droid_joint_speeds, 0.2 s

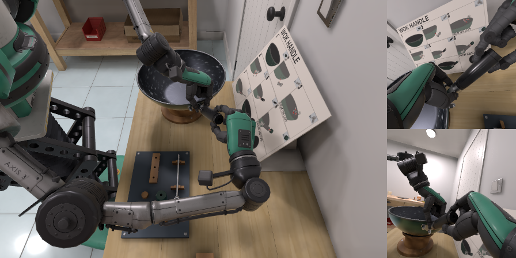R joints 39 42 -23 58 143 -87 -69, 511 -244 204, -11 87 -47, 40 47 78, 14, tips 17 25 125, 19 62 126, 7 45 63, -10 43 56, -22 42 51. L joints 105 -1 -114 86 61 -62 112, 499 -155 155, 3 -21 -98, -99 -11 -1, 0, tips 16 -36 123, 16 -54 125, 7 -45 63, -11 -43 56, -22 -42 51. Torso joints 303. Base. Camera 341 -603 646, 17 60 -78, 96 -29 -1

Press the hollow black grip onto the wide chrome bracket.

[0.00, 0.00, 0.00, 0.00, 0.00, 0.00, 0.00, 0.85, 0.001, -0.046, 0.009, 0.000, 0.049, 0.013, 0.000, 0.000, 0.000, 0.000, 0.000, 0.000, 0.000, 0.000, 0.000, 0.00, 0.00, 0.00, 0.00, 0.00, 0.00, 0.00, 1.00, 0.000, 0.000, 0.000, 0.000, 0.000, 0.000, 0.000, 0.000, 0.000, 0.000, 0.000, 0.000, 0.000, 0.000, 0.000, 0.000, 0.000, 0.000, 0.00]
